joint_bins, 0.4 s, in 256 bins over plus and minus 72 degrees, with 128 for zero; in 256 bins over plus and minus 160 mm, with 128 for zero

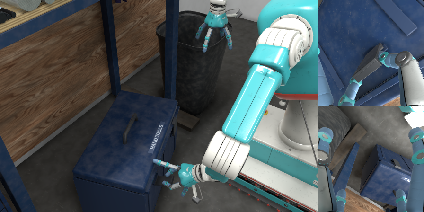R joints 103 26 -67 107 83 -98 11, 418 14 536, 0 0 -100, 0 100 0, 126, tips 0 -73 123, 72 0 123, 0 72 123, -72 0 123. L joints 13 65 -67 99 -53 -62 48, 329 467 215, 78 25 -57, -30 95 0, 21, tips 0 17 123, 96 0 109, 0 -17 123, -96 0 109. Torso joints 38. Camera -49 1055 1188, 43 -61 -66, -82 -57 0

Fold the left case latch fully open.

128 128 128 128 128 128 128 255 128 128 128 128 128 128 128 128 128 128 128 128 128 125 128 124 126 129 130 26 128 126 127 124 128 131 128 131 126 132 128 131 128
